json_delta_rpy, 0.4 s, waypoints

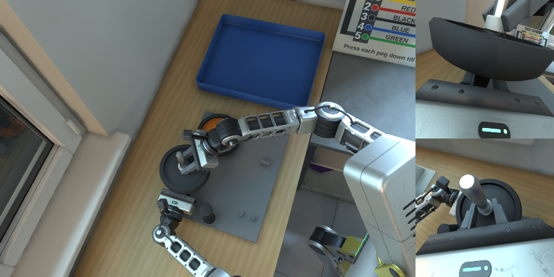R 630 46 169, 46 54 -70, 76 -65 0, 33. L 632 45 81, 29 -96 1, -96 -29 0, 32. Base. Camera 242 287 1246, 32 -30 -90, -81 -58 -9

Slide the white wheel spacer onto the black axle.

{"right": {"position": {"x": 0.7, "y": -0.5, "z": -2.3}, "rotation": {"roll": 0.0, "pitch": -0.1, "yaw": 0.0}, "grip": 0.52}, "left": {"position": {"x": 0.0, "y": 0.1, "z": -1.0}, "rotation": {"roll": 0.2, "pitch": 0.0, "yaw": 0.0}, "grip": 0.00}, "base": {"forward": -0.3, "left": 0.0, "turn_left": 0.0}}
